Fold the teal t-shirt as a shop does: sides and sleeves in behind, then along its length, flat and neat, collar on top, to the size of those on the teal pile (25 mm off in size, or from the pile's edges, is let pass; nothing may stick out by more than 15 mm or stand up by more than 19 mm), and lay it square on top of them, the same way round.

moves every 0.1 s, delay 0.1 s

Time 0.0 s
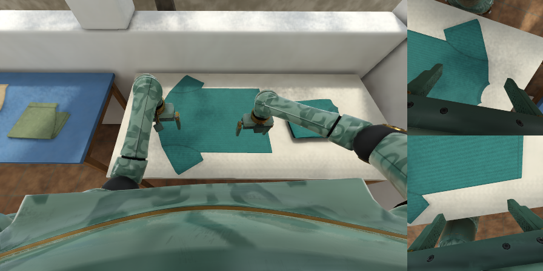C561 R547660338500600501600500503110e593581287 L454641333500600499400500496110e441605265

hold
B500497499
B500490498
B499482497
L503499500 B499473495
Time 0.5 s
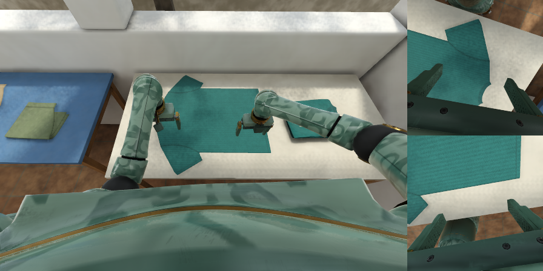C561 R548660338500600501600500503110e593581287 L454641333500600499400500496110e442605265

B499465493
B498460492
B498458492
R500499499 B498457492
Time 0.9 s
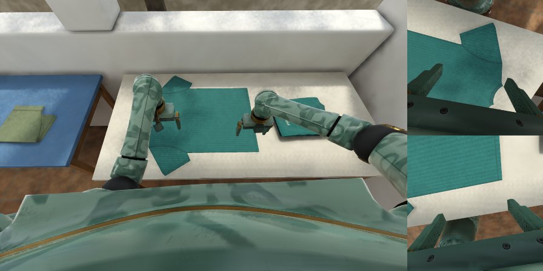C561 R547660338500600501600500503110e590581287 L454641333500600499400500496110e439605265

B498458492
B498462492
B499467493
B499474495
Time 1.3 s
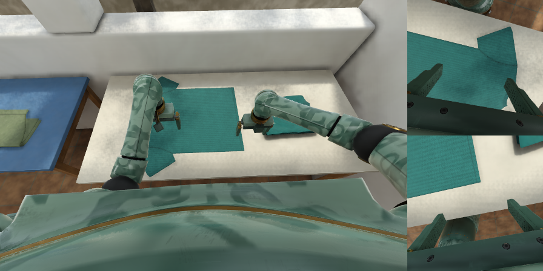C561 R547660338500600501600500503110e590581287 L454641333500600499400499496110e439605265

B499483497
B500492498
hold
hold
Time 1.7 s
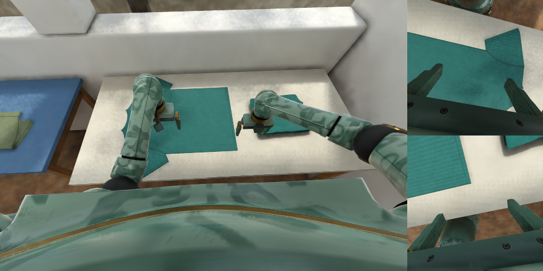C561 R547660338500600501600500503110e592581287 L454641333499600499400499496110e441605265

hold
hold
hold
hold
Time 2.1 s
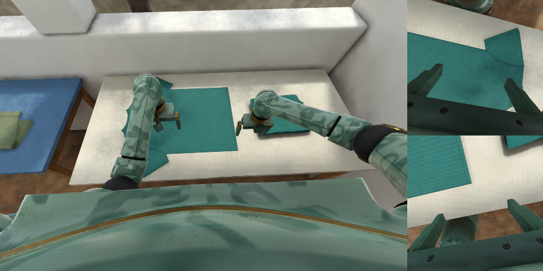C561 R547660338500600501600500503110e593581287 L454641333500600499400500496110e441605265

hold
hold
hold
Re502503501 Le505504501
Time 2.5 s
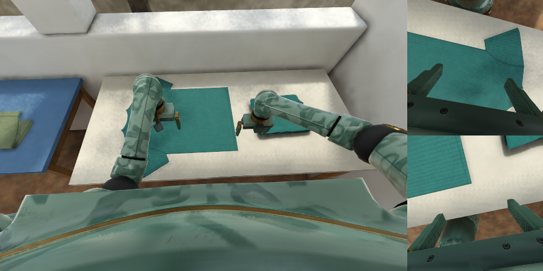C561 R547660338500600501600500503110e593581287 L454641333500600499400500496110e441605265

Re503505501 Le507507501
hold
hold
hold
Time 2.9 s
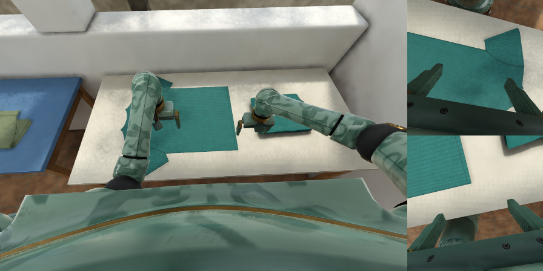C561 R547658338500600501600500503110e594580287 L454639333500600499400500496110e443605265

hold
hold
R499499500500492500494 L498500498500508500494
R499498501500484500489 L496500497500516500489
R498497501500481500500 L492501496500519500500
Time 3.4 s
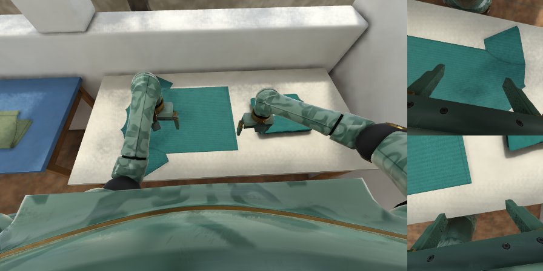C561 R547658338500600501599500512099e593580287 L453639332500600499400500505099e442605265

R497496502500482500494 L489502494500518500494
R496495503500482500500 L486502491500518500500
R496495503500481500494 L484502490500518500494
R496494503500481500500 L481503489500519500500
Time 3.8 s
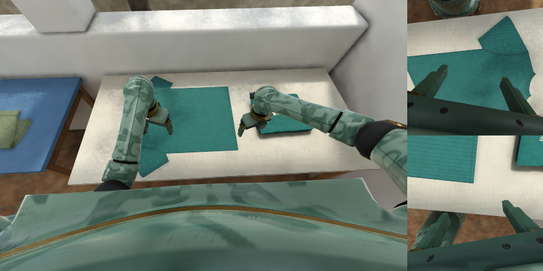C561 R546656339500600501592500539087e593580288 L448640330500600499405500533087e436606263

R496492504500482500495 L479503488500519500495
R495492505500482500500 L477503487500518500500
R495492505500482500494 L476503486500518500494
R495492505500482500500 L476503486500518500500
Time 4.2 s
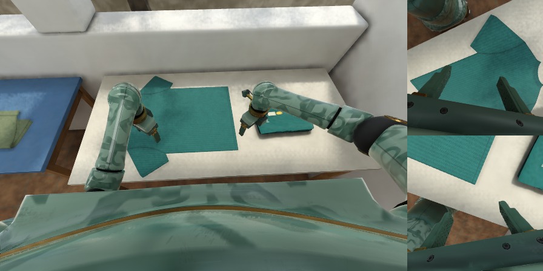C561 R543653342500600500575500566076e592578291 L437641324500600500421500561076e423608257

R494491505500482500494 L476503486500518500494
R494492505500482500500 L476504486500518500500
R494492505500481500495 L476504486500518500495
R495492505500481500500 L477503487500518500500
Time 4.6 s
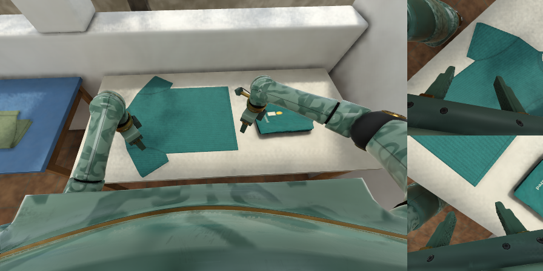C561 R541650344500600500556500583065e590577293 L428643318500600500438500579065e414607252

R495492504500482500494 L479503487500518500494
R496493504500482500500 L480503488500519500500
R496494504500482500495 L482502490500519500495
R496495503500482500500 L485502492500518500500e487497491
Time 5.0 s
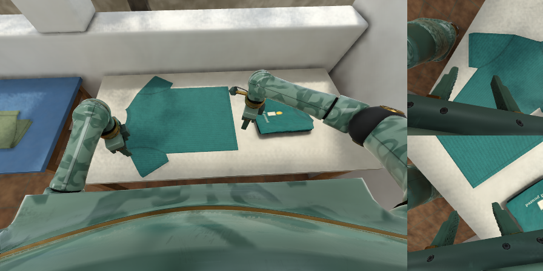C561 R539646346500600500527500596054e588575295 L418644313500600500466500594054e402605244

R497496502500482500494 L488502493500518501494e490498492
R499497502500481500500 L492501494500518501500e491497494
R500497501500483500500 L495500496500517500500e493496497
R500498500500490500500 L498500499500511500500
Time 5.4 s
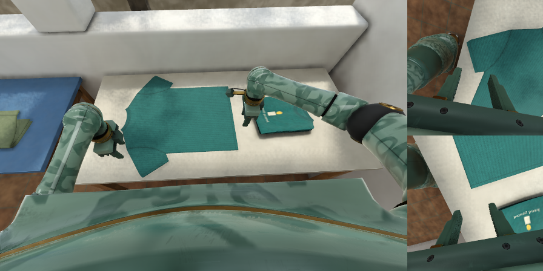C561 R538645347500600500502500600048e588575296 L414644310500600500490500600048e398603242

hold
R500500500
hold
hold
R500502500 L500502499e492499501
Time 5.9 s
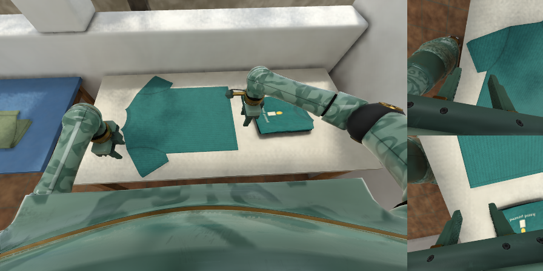C561 R538645347500600500496500600048e588575296 L414645310500600500496500600048e397603242

R500507500e500507500 L500506499e483498502
R500512500e500512500 L500511500e480500503
R500516500e501517500 L500516501e481505504
R500520499e501521500 L500520500e482509504
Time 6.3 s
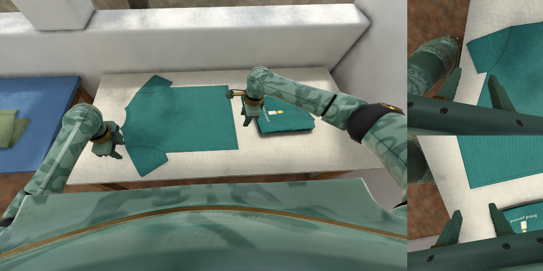C561 R538645347500600500496500600048e588574296 L414645310499600500496500600048e392599243

R500524499e500523500 L500524499e484510504
R500526500e499524499 L500526500e487511503
R500523500e499523500 L500523500e489512503
R500521500e500522500 L500521500e491513503
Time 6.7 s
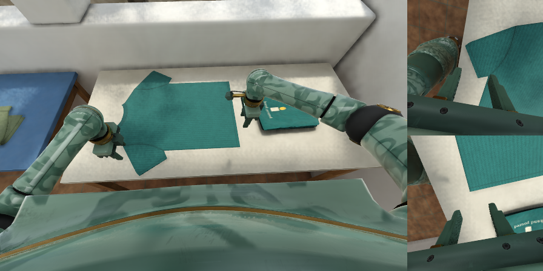C561 R538646346500600500497500600048e587574295 L414646310499600500496500600048e385594244

R500519500e501520501 L500519500e492513503
R500520499e501520501 L500519499e492513503
R500520499e501521500 L500520499e493514503
R500520500e501521501 L500520500e493514503
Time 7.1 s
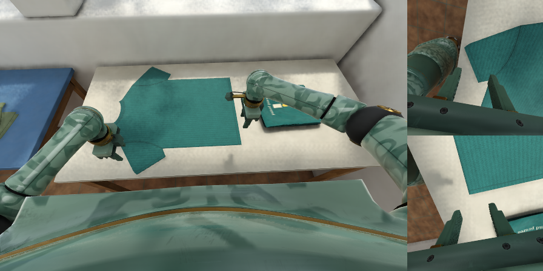C561 R538647346500600500497500600048e588575295 L414646309499600500496500600048e382591245

R500520500e501520501 L500520500e493514503
R500519500e501520501 L500519500e494514503
R500519500e501520501 L500519499e494514503
R500519499e502520501 L500519500e494514503
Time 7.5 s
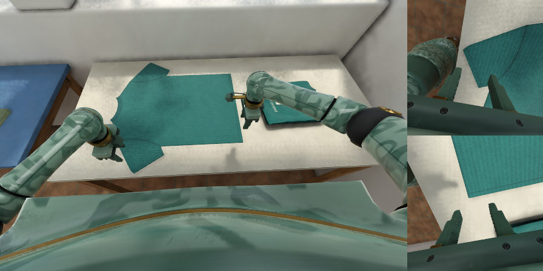C561 R538647345500600500497500600048e588575294 L414646308499600500496500600048e379588245

R501519499e502521501 L500519500e494514504
R501520500e501521501 L500520500e494514504
R500520500e501521502 L500520499e494514503
R500519500e501520502 L500519500e494514504
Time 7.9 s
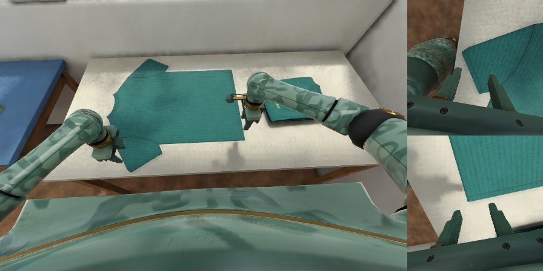C561 R538647343500600500497500600048e589576293 L414646306499600500496500600048e376586246

R500519499e502520502 L500519500e495514504
R500519499e502520502 L500519500e494514504
R500519500e502521502 L501519500e494513504
R500520500e501521502 L500520500e494513505
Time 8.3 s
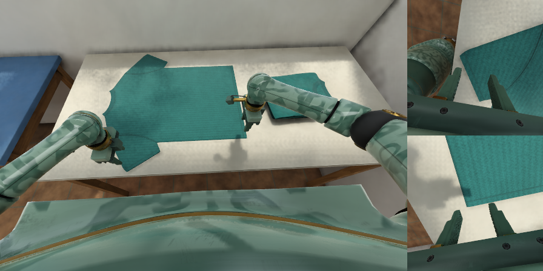C561 R538646341500600500497500600048e590575292 L414646305500600500496500600048e374583246

R500519500e502520502 L500518499e493512505
R500514500e504518503 L500514499e492510505
R500509499e504513503 L500509500e492506506
R500504500e502506502 L500504500e495500505
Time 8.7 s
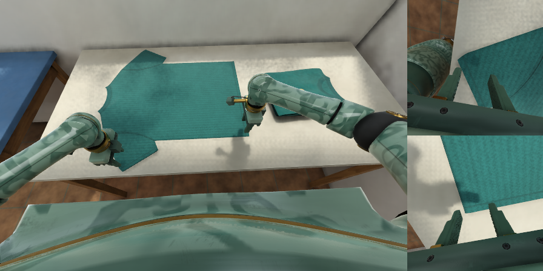C561 R538645339500600500497500600048e591575291 L414645303499600500496500600048e371579246

Le497497502
hold
hold
hold
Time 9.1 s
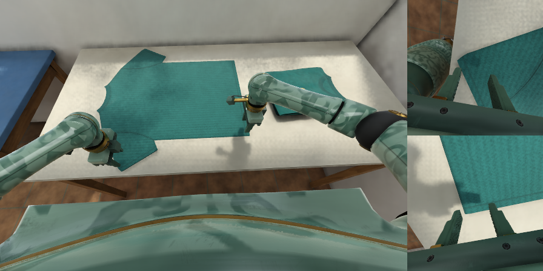C561 R538644339500600500497500600048e591575292 L414644302499600500496500600048e370578247

R500505499 L500505500
R500509499 L500510500
R500514499 L500515499500500499500
R501518500 L500518499
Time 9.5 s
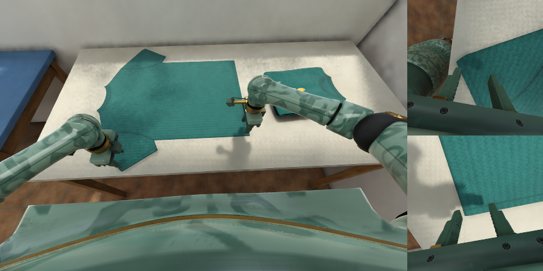C561 R538647339500600500497500600048e591576291 L414647303500600500496500600048e370579247

R501518499500499500500 L499517499
R501514499 L500514499
R500510499 L500510499
R500507500 L500506499
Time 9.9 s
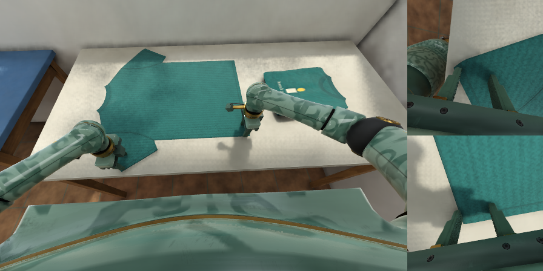C561 R539654339500600500496500600048e588580290 L414654302501600500496500600048e372582246

R500506500 L500504500
R500507499 L500504500
R501508499 L500504500
hold
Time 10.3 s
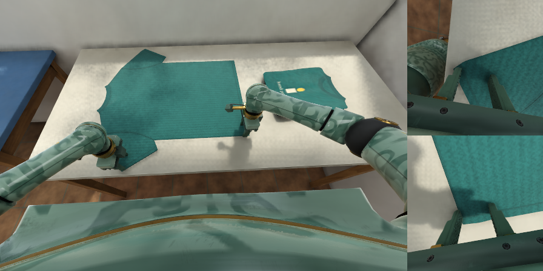C561 R538654340500600501496499600048e588580290 L414655303500600500496500600048e373583246

hold
R501505499
R500503499498500500495 L500503500500500500495
L500502500
R500503499
